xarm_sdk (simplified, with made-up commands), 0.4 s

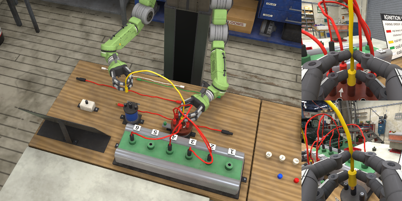R 599 -136 1037, 77 64 0, 64 -77 -1, 1, tips 19 -8 145, 18 9 145, -18 12 145, -18 -11 145. L 633 153 954, 86 -50 0, -50 -86 -1, 1, tips 19 8 145, 18 -9 145, -18 -11 145, -18 12 146. Base. Camera 1538 307 2252, -58 -20 -79, -30 95 -2
right.set_servo_cartesian([598.7, -136.1, 1036.8, -118.6, -89.6, -21.5])
right.set_gripper_position(7)
right.move_thumb(18.6, -8.4, 144.6)
right.move_index(18.4, 8.6, 145.0)
right.move_middle(-18.4, 12.5, 145.3)
right.move_ring(-18.4, -11.5, 145.4)
left.set_servo_cartesian([632.8, 152.8, 954.4, -76.6, -89.6, -133.7])
left.set_gripper_position(6)
left.move_thumb(18.5, 8.4, 144.6)
left.move_index(18.4, -8.5, 144.7)
left.move_middle(-18.4, -11.1, 145.3)
left.move_ring(-18.4, 12.4, 145.6)
base.move(0.0, 0.0, 0.0)

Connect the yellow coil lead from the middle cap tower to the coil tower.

right.set_servo_cartesian([626.1, -112.9, 1025.2, -211.8, -89.6, 71.7])
right.set_gripper_position(0)
right.move_thumb(18.7, 19.6, 126.6)
right.move_index(18.4, -31.4, 115.0)
right.move_middle(-18.4, -30.5, 115.4)
right.move_ring(-18.4, 31.5, 114.4)
left.set_servo_cartesian([631.8, 153.2, 952.4, -177.6, -89.5, -32.6])
left.set_gripper_position(161)
left.move_thumb(18.6, 21.0, 146.8)
left.move_index(18.4, -21.3, 146.8)
left.move_middle(-18.4, -19.3, 146.4)
left.move_ring(-18.4, 20.0, 147.0)
